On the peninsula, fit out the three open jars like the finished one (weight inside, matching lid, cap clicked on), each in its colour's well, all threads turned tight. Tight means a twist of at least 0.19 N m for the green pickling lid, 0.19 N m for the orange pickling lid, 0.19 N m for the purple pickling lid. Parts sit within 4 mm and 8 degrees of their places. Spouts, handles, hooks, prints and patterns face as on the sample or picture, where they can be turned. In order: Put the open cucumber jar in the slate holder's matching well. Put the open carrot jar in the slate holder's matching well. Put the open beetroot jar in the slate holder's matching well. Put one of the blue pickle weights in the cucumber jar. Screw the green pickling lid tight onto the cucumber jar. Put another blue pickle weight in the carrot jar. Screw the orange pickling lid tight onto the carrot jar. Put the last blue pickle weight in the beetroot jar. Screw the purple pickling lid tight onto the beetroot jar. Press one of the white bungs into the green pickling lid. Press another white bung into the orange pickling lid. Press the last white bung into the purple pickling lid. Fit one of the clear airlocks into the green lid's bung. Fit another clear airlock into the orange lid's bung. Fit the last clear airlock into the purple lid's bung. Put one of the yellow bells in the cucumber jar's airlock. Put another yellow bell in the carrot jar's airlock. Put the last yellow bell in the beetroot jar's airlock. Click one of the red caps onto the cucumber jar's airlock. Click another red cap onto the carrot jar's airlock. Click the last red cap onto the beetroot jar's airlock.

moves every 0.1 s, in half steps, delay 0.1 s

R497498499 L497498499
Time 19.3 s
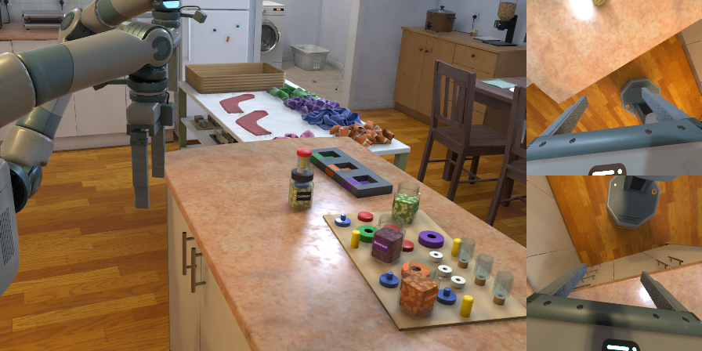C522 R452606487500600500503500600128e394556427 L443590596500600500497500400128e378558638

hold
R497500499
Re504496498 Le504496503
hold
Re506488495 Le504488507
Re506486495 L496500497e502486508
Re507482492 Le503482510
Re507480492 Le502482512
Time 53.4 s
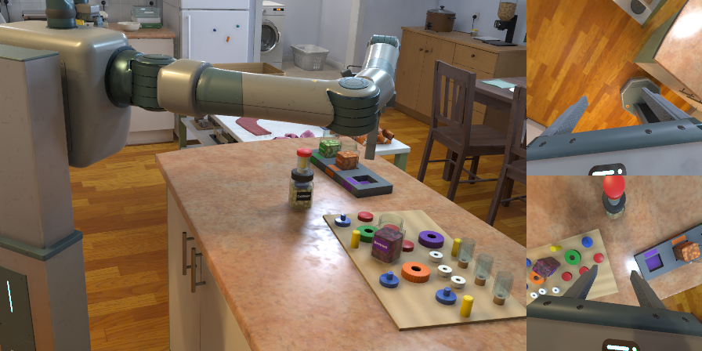C522 R577621592501600501524499597077e545568513 L359590695500600500591500459128e280508667

R504514349500538500500e444502385
R504514349500538500500e440506389
R504516349500538500500
R505520351500538500500
R503526351498538501500
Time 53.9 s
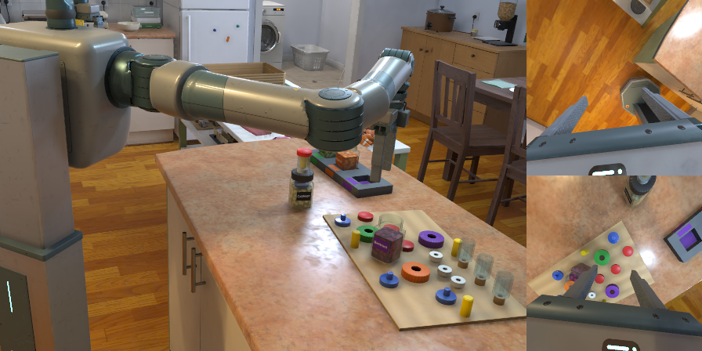C522 R578624561501600500549499587077e533569489 L359590695500600500591500459128e280508667

R503532356498538501500e432500418
R502538375500532500500e440502432
R502540400500526500500e453508450
R501530436500516500500
hold
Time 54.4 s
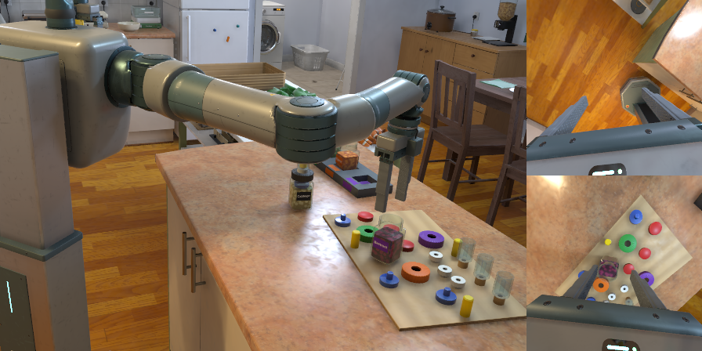C522 R579632534500600500569500573077e520569473 L359590695500600500591500459128e280508667

hold
hold
R497498499
hold
R497514499
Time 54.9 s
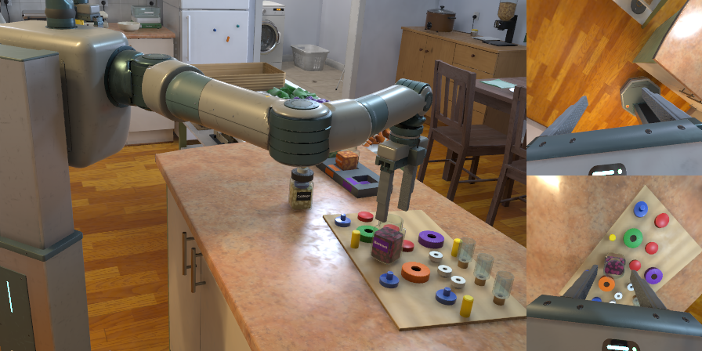C522 R579634530500600500571500570077e518569471 L359590695500600500591500459128e280507667

R497544499
R497572499
R497590499e504512503 Le503500501
R497586499e505512506
R497572499e505510506
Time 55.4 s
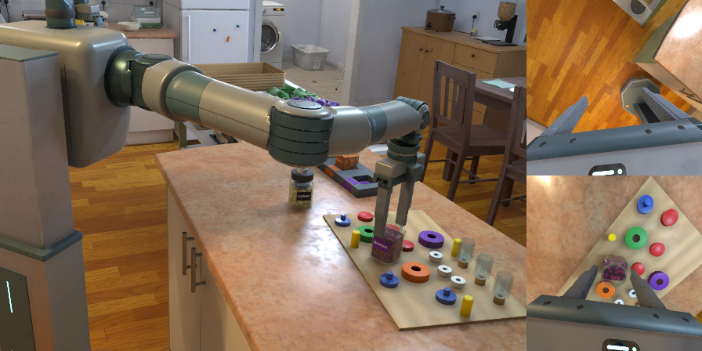C522 R579646530500600500571500570077e518569472 L359590695500600500591500459128e280507667

R496546497e505510506
R496524497e500504500
hold
hold
R497498499500500500460
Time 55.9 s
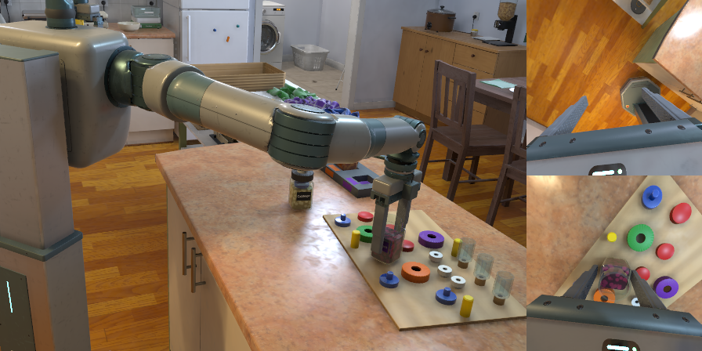C522 R579654530500600500571500570077e519571472 L359590695500600500591500459128e280507667

R497498499500500500460
R497498499500500500460
R497498499500500500490
R498484501500500500490
R499458503500500500490
R500434525500502500500
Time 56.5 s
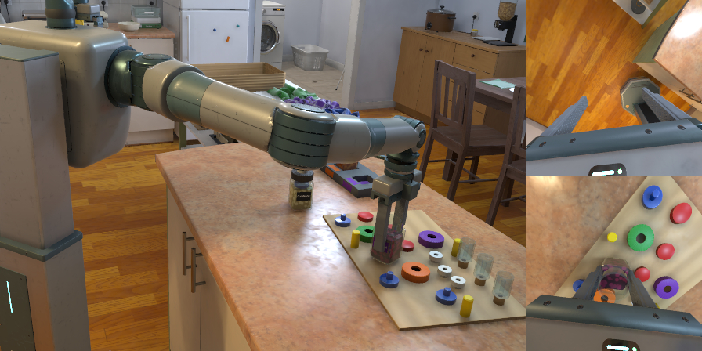C522 R579653530500600500571500570056e519571472 L359590695500600500591500459128e280507667

R499424559499504498500e526496527
R500428595499508498500e547498547
R503442618500510500500e559502566
R504456629500512500500
R504468633500514500500
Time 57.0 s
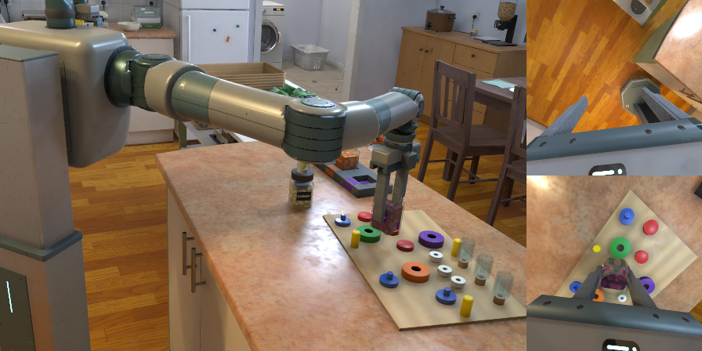C522 R580640545500600500574500567056e524570478 L359590695500600500591500459128e280507667

R502476637502514499500
R502482637502514499500
R502486637502514499500
R502490637500516500500
R502492637500516500500
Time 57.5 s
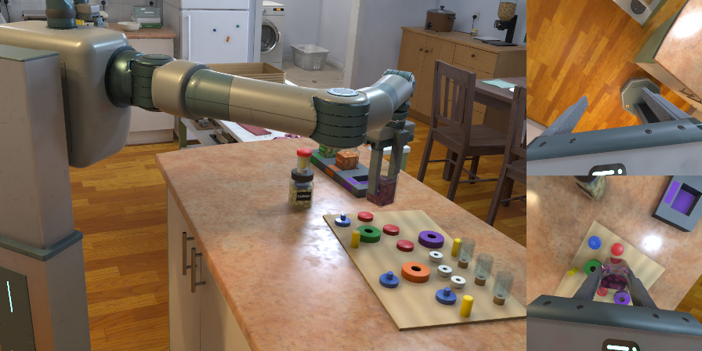C522 R581637573500600500581500559056e538569497 L359590695500600500591500459128e280507667

R503494639502516499500
R503498639501514497500
R502500637501514497500
R502504637501514497500e531500628 Le504500503
R502506637502514499500
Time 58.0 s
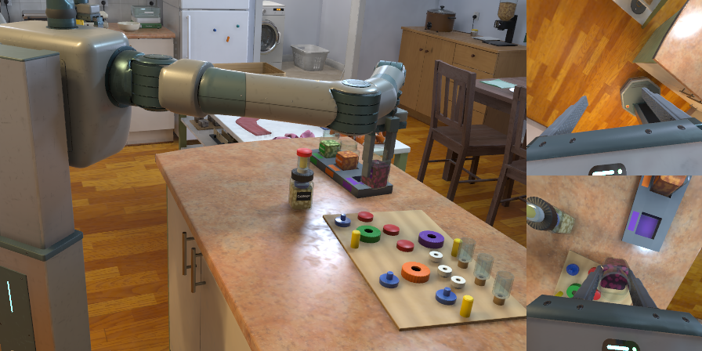C522 R583637601500600500587500550056e548570521 L359590695500600500591500459128e280507667

R502510637502514499500
R503516634502516499500
R501526622499514498500
R500534599499512498500
R500532568
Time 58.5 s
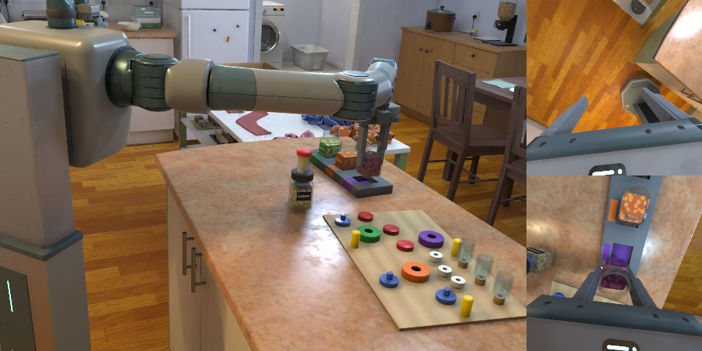C522 R584642628499600499591501541056e552571547 L359590695500600500591500459128e280507667

R499520537502504499500
hold
hold
hold
hold
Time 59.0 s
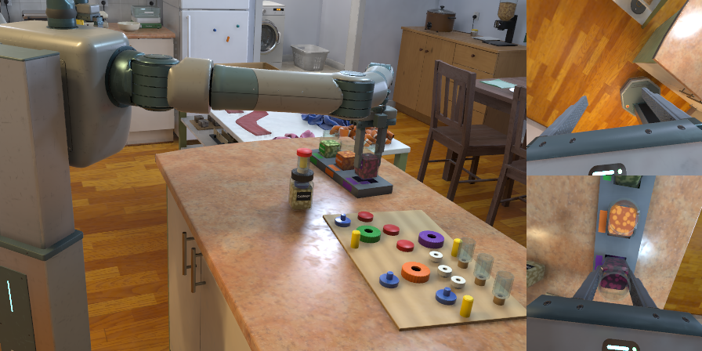C522 R584646635500600500592500538056e551573556 L359590695500600500591500459128e280507667

hold
hold
R496500497
R496508497
R496518497
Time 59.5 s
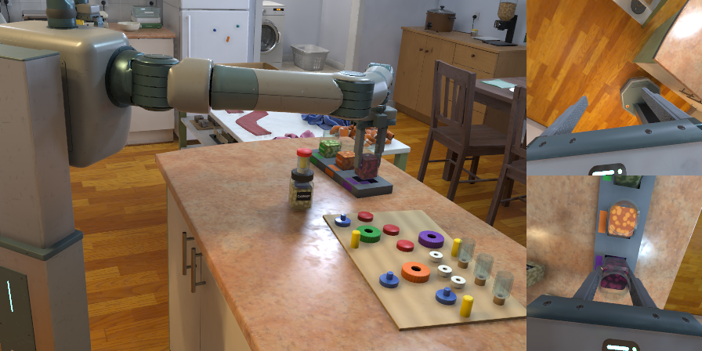C522 R584646635500600500592500538056e551573556 L359590695500600500591500459128e280507667

R497528499
R497532499
R497534499
R497522499
hold
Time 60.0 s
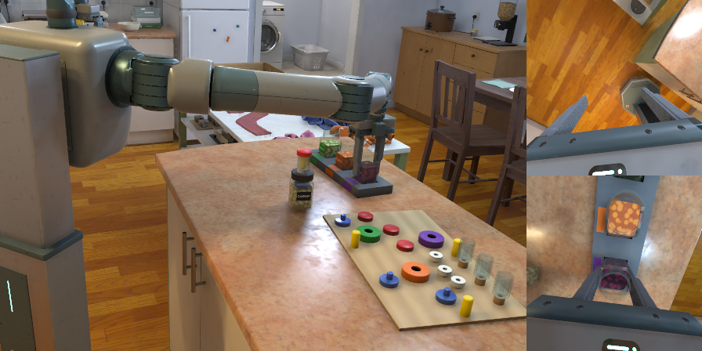C522 R584653635500600500592500539056e551575557 L359590695500600500591500459128e280507667

R498500496
hold
hold
hold
R497498499500500500513
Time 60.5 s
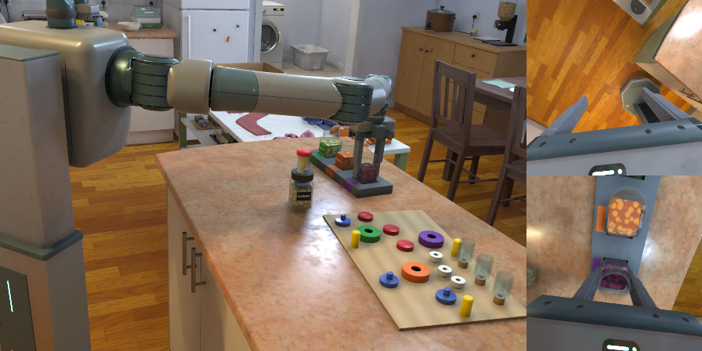C522 R584654635500600500592500538056e551576556 L359590695500600500591500459128e280507667

hold
hold
hold
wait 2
R499470498
R499438498e501474502
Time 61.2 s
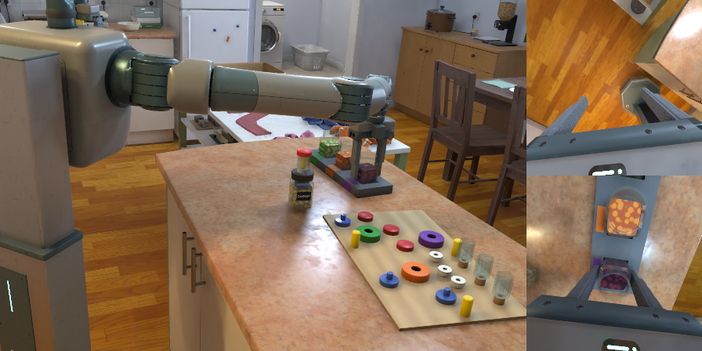C522 R584654635500600500592500538069e551576557 L359590695500600500591500459128e280507667

R497398499
R496374497
R495362496499498498500
R496364484499494498500
R494396449500490500500
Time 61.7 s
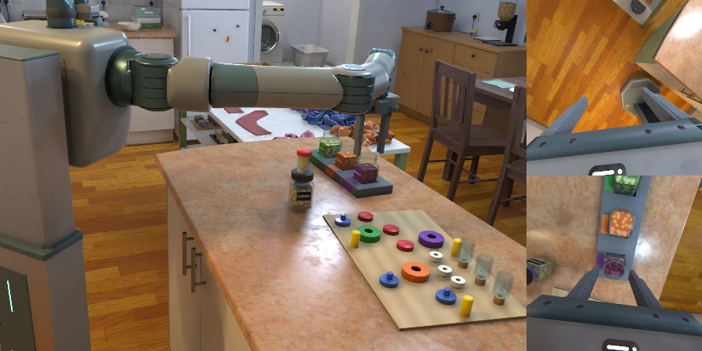C522 R584633634500600500592500539069e551569556 L359590695500600500591500459128e280507667

R491436405500486500460
R491474371498484501500
R490496356498484501500
R489508354498484501500
R488514357501484502500
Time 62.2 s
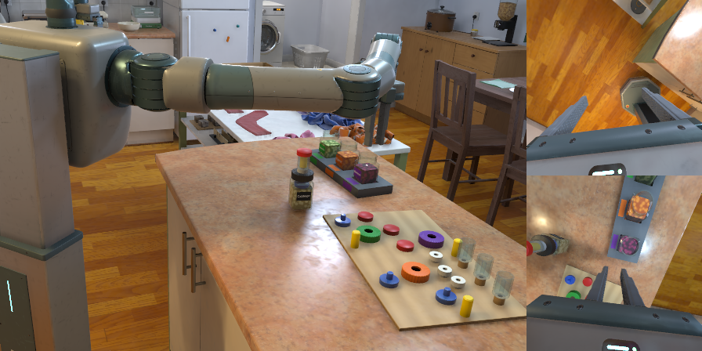C522 R583623614501600500588499548029e551567539 L359590695500600500591500459128e280507667

R488516357501484502500
R488518357498484501500
R487520355498484501500
R487522355498484501500e457510383
R488524357500484500500e449514385 Le501504502
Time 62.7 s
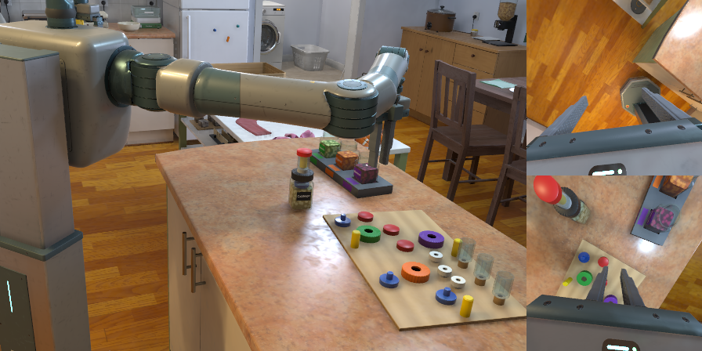C522 R581627585500600500582500558029e545569512 L359590695500600500591500459128e280507667

R489524359500484500500e442514390
R489526359500482500500e438514395
R486528358498482501500e437510402
R486530358498484501500e433510406
R489530359498484501500e431508412
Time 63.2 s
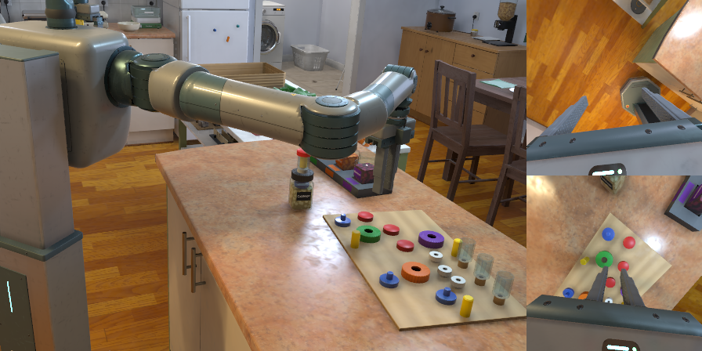C522 R579633557500600500574500567029e532571488 L359590695500600500591500459128e280508667

R489532359500484500500e426512415
R489536359500484500500e423510418
R487536360500484500500e425508426
R488540362500484500500e427508434
R489542363500484500500e428512441
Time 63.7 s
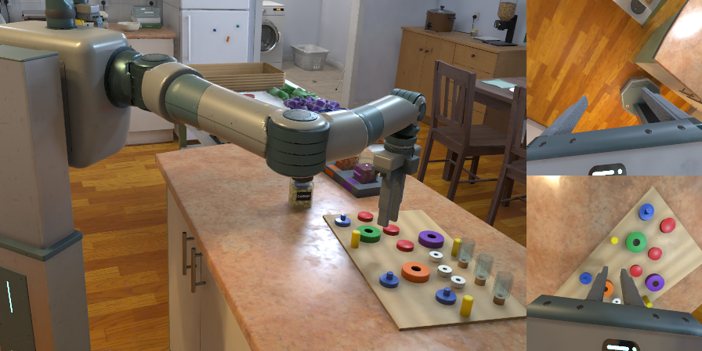C522 R577640528500600500566500575029e517573471 L359590695500600500591500459128e280508667

R489546368500484500500e432512448
R490552386498486501500e445510459
R491552410497488499500e457512470
R494536445
hold
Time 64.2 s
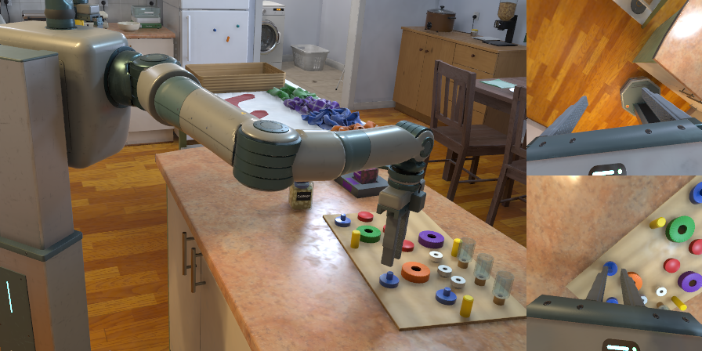C522 R575651505500600500558500581029e504576461 L359590695500600500591500459128e280508667

hold
R496500497500500500500
R497498499
hold
R497506499
R497520499
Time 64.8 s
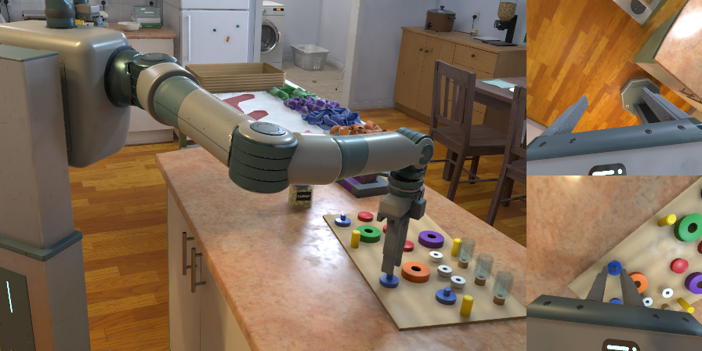C522 R575652503500600500558500582029e503576460 L359590695500600500591500459128e280508668

R497528499
R499530498
R499522498
R499512498
R497504499
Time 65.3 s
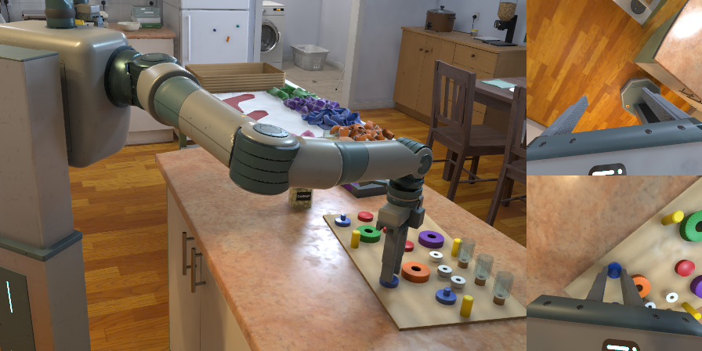C522 R575658503500600500558500582029e503577460 L359590695500600500591500459128e280508668

hold
R497498499500500500470
hold
hold
hold
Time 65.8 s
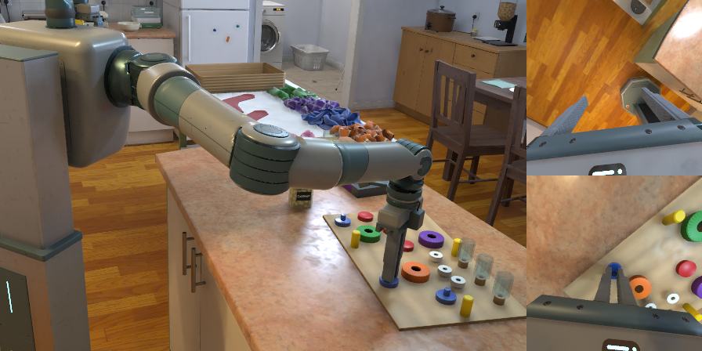C522 R575658503500600500558501582012e503577460 L359590695500600500591500459128e280508668

R497484506
R496460518e503492501
R494440544e514492509
R491428577500496500500
R490430607500494500500
R489438625500490500500e555484541
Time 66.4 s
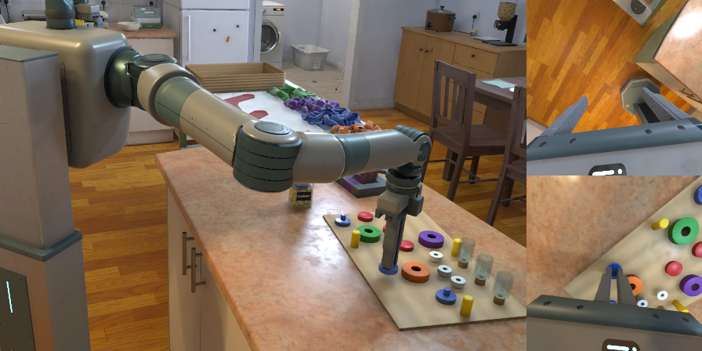C522 R575651509500600500557500582012e505576461 L359590695500600500591500459128e280508667

R487446634500488500500e562488549
R486454636502486499500e566494558
R486458636502486499500e571496567
R487462638503486501500
R488466640501486502500
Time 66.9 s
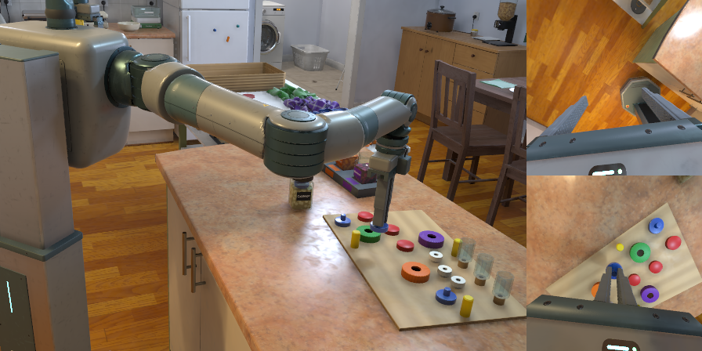C522 R573640535500600499550500586012e517573471 L359590695500600500591500459128e280508667

R487468643501486502500
R487472643500486500500
R486472641502486499500
R486474641502486499500
R486476641502486499500
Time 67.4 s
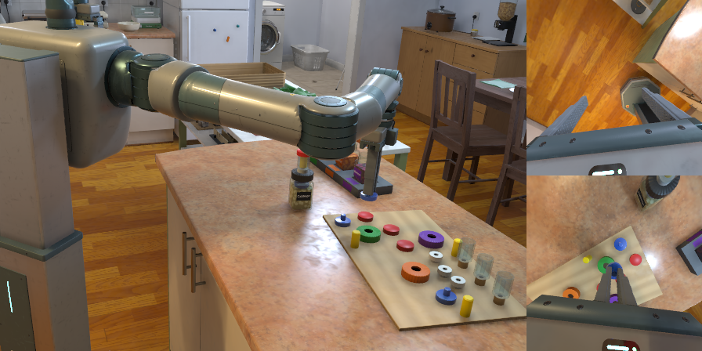C522 R571634564500600499542501591012e533571489 L359590695500600500591500459128e280508667

R485478643500486500500
R485480643500486500500
R485480643500488500500
R487480643502486499500
R486482641502486499500e535486631 Le501500502
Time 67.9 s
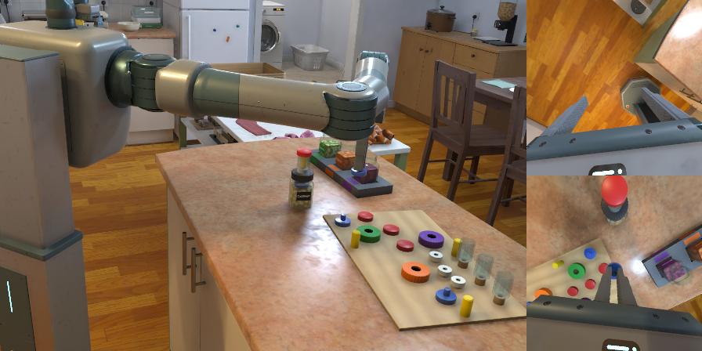C522 R569630593500600499533501594012e545569513 L359590695500600500591500459128e280508667

R487482643502486499500
R487484643502486499500
R485484643502486499500
R485488643502486499500
R485488643501486497500
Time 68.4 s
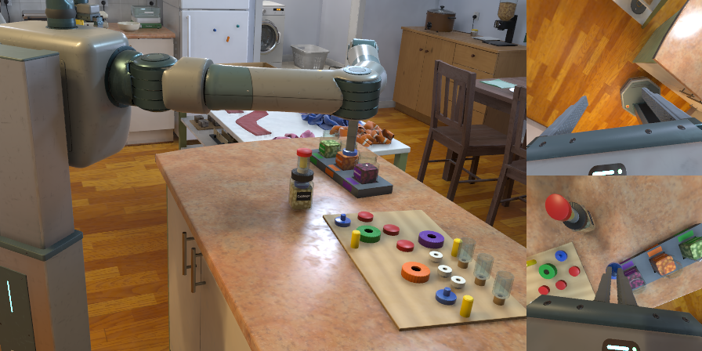C522 R568627622499600500523501597012e551567539 L359590695500600500591500459128e280508667

R487490643501486497500
R487490643501488497500e483486644
R487494643502488499500
R487496643502486499500
R487498643502486499500
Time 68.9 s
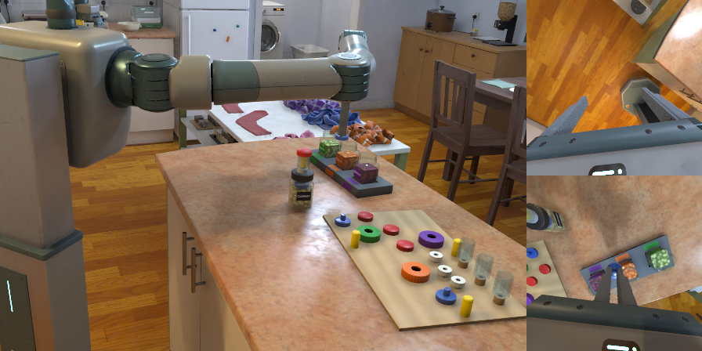C522 R566626652500600499514501599012e550565569 L359590695500600500591500459128e280508667

R487504643501486497500
R487510631501488497500
R489520612501490497500
R492520579502492499500
R495516543
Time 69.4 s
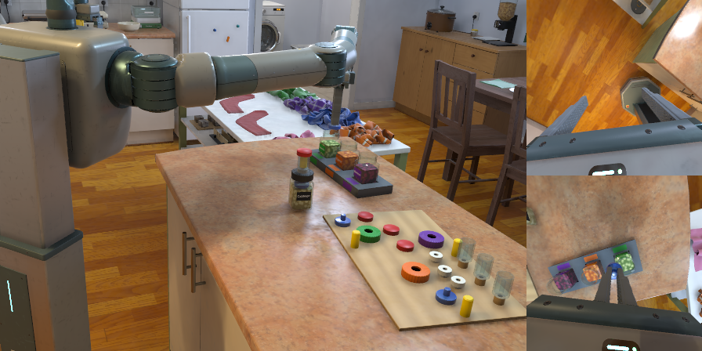C522 R563627680499600499505501600012e540564598 L359590695500600500591500459128e280508667

hold
hold
R501498497502500499500
hold
hold
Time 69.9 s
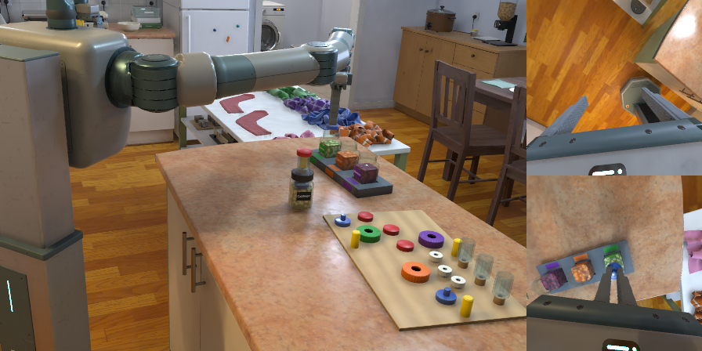C522 R563630685500600500503500600012e537566604 L359590695500600500591500459128e279508667

R499506498
R499518498
R499538498
R499554498
R498560496
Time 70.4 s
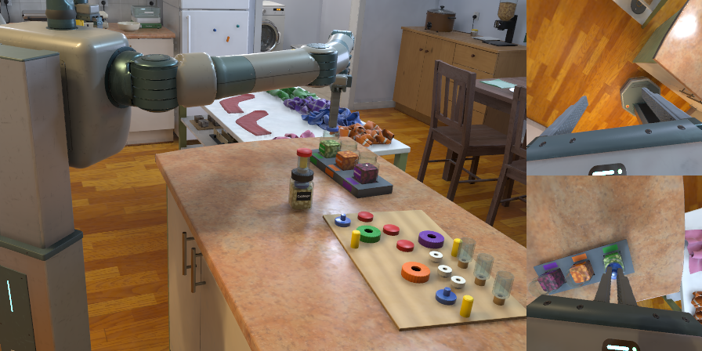C522 R563632686500600500503500600012e537567604 L359590695500600500591500459128e280508667

R498556496500500500510
R498538496500500500504
hold
hold
hold
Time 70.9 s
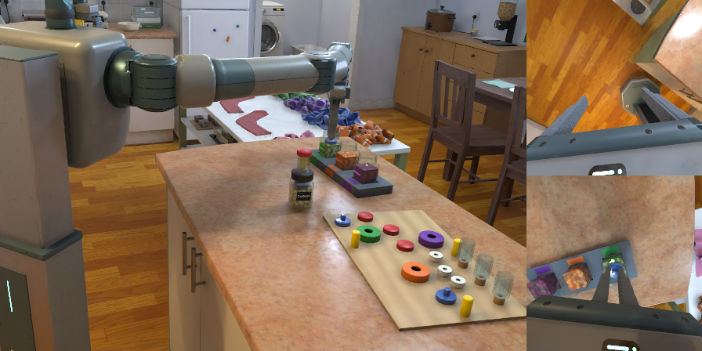C522 R563642685500600500503500600016e537572604 L358590695500600500591500459128e280508667

hold
hold
hold
hold
hold
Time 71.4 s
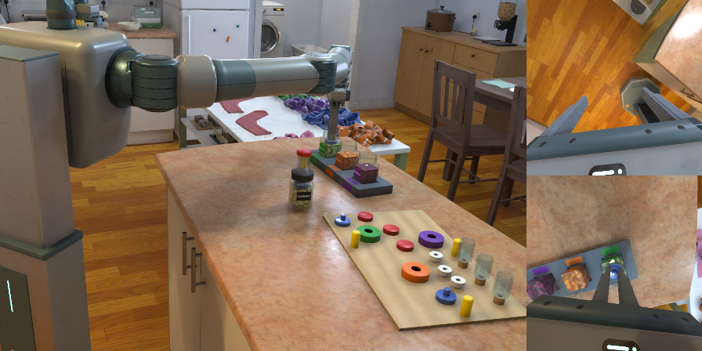C522 R563643685500600500503500600016e537572604 L359590695500600500591500459128e280508667

R499470498
R499438498
R499398494500498500500
R500380482500494500500
R502392447500490500500
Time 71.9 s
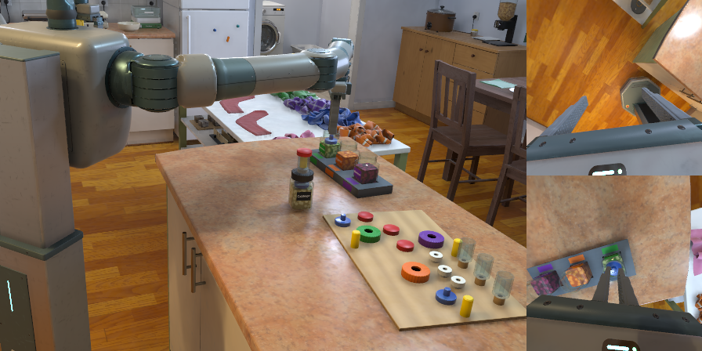C522 R563635686500600500503500600016e537568604 L359590695500600500591500459128e280508667

R506420409500488500540
R509456375500486500540
R512482358500484500540
R511502352500484500519e549502357
R511512352498484501500
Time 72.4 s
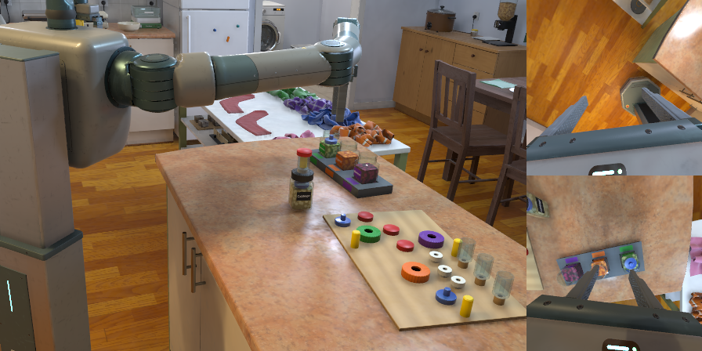C522 R565620669501600500495500600074e545562586 L359590695500600500591500459128e279508667

R509520353499484503500
R507526354499484503500
R509530353499484503500
R509532353498484501500
R510534355498484501500
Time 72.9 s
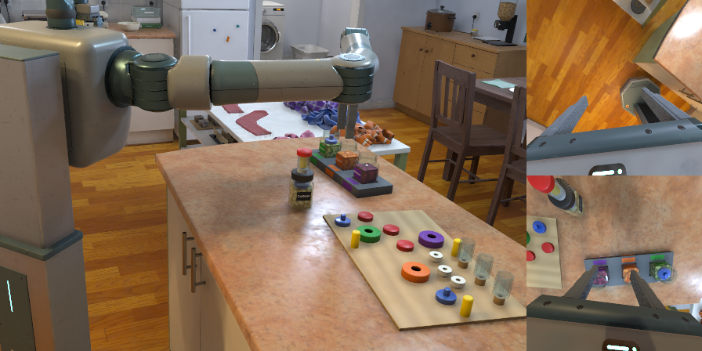C522 R567624640501600501483500599075e551565555 L359590695500600500591500459128e280508667

R508536356498484501500
R507538359498484501500
R508538360498484501500
R508540360498484501500
R508540360500484500500
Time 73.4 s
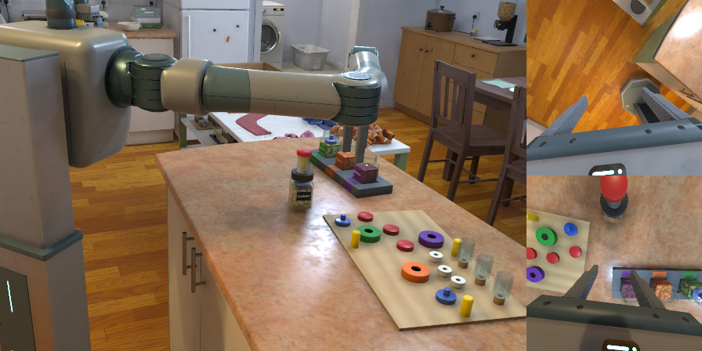C522 R569632611500600500472500596075e549569528 L359590695500600500591500459128e280508667

R508542360500484500500
R508544360500484500500
R508546360500484500500
R509548362500484500500e448506396 Le505500504
R509550362498484501500e446506402
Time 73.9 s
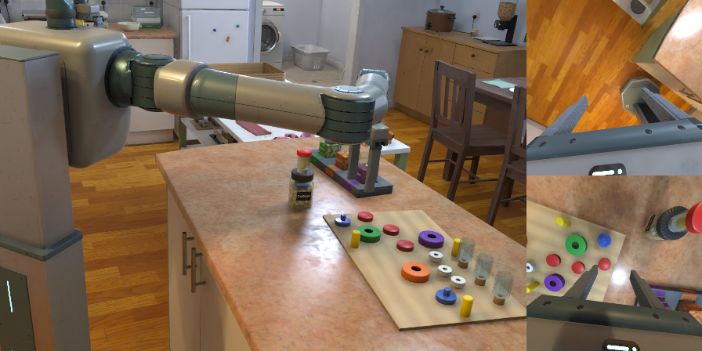C522 R571641583500600500461500592075e541570503 L359590695500600500591500459128e280508667

R507552367498484501500e445506412
R505552385500486500500e449502425
R504548405500488500500e459502443
R501532438
hold
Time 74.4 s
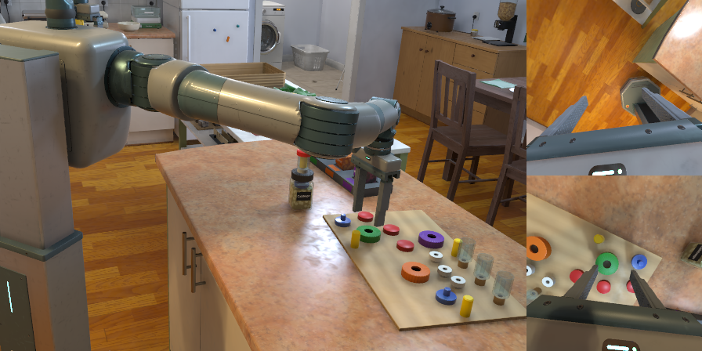C522 R572652557500600500452500588075e530571485 L359590695500600500591500459128e280508667

hold
hold
hold
hold
R497514499
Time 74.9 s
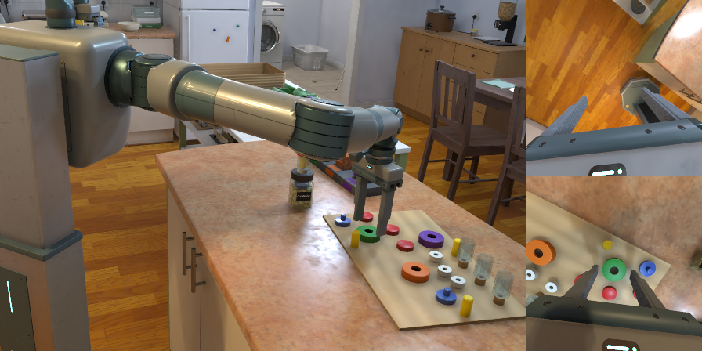C522 R573655554500600500450500587075e528571483 L359590695500600500591500459128e280508668

R498530501
R498538501
R500534500
R499520498
hold
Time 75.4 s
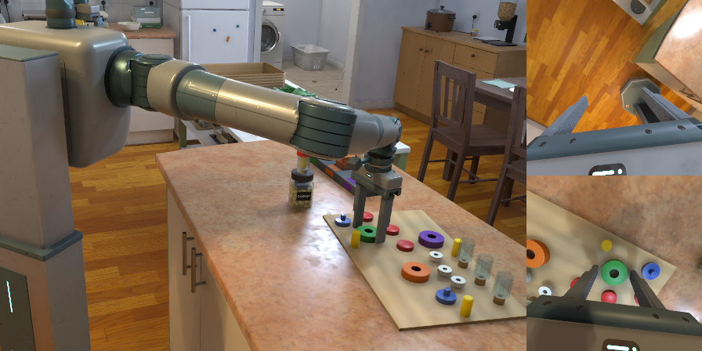C522 R573660554500600500450500587075e529571484 L359590695500600500591500459128e280508667

hold
R497498499500500500460
R497498499500500500460
R497498499500500500460
R497498499500500500490
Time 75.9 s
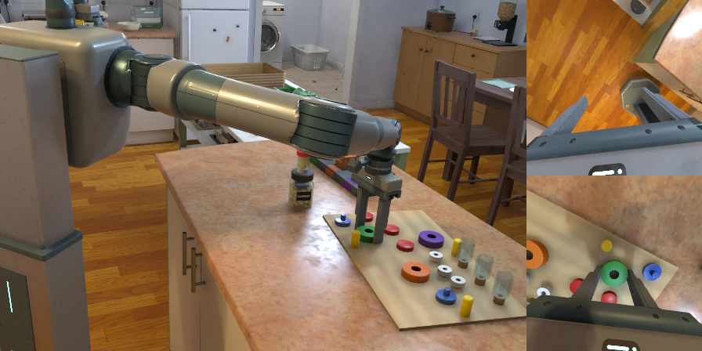C522 R573661554500600500450500587060e529571484 L359590695500600500591500459128e280508667

R496494502500500500490
R497472511500500500490
R496448527
R493428556500498500500
R491420586500494500500
R488426610500490500500
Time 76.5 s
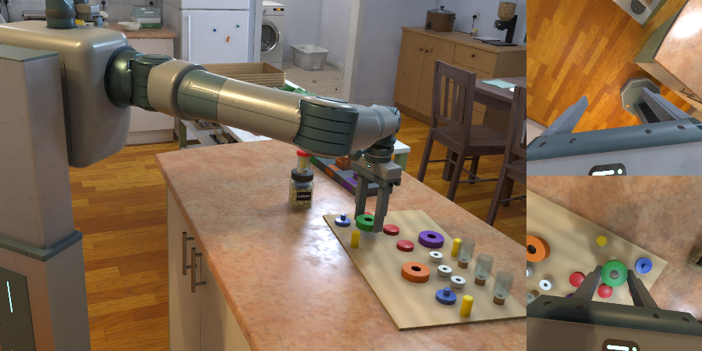C522 R573654559500600500450500587060e530570486 L359590695500600500591500459128e280508667

R488434624500486500500
R486444629500484500500
R486450632500482500500
R485454634500482500500
R486458636502482499500
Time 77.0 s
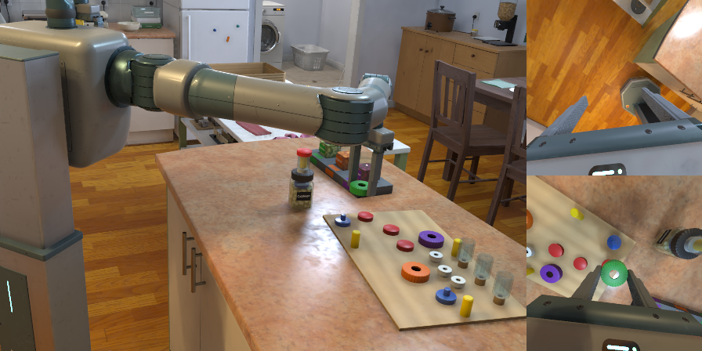C522 R571641584500600500442500581060e541570502 L359590695500600500591500459128e280508667

R484464637502482499500
R485466639502482499500e536492628 Le501500502
R485470639500482500500e529488634
R485470639500482500500
R487472638501482497500
